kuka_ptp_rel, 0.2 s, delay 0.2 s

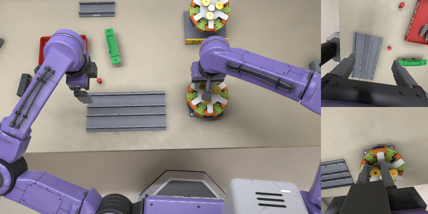R joints 128 10 60 88 -25 -88 83, 484 8 99, 1 0 -100, 8 -100 0, 32. L joints 114 74 90 107 -19 -144 6, 437 362 177, 0 0 -100, 100 8 0, 94. Torso joints 582. Base. Camera 142 132 963, 29 1 -96, 5 -100 0

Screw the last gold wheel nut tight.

R: PTP_REL {A1 -1.35, A2 0.59, A3 1.66, A4 -0.01, A5 -1.12, A6 -1.31, A7 -7.31}
L: PTP_REL {A1 0.04, A2 -0.08, A3 -0.02, A4 -0.04, A5 0.05, A6 -0.04, A7 0.07}
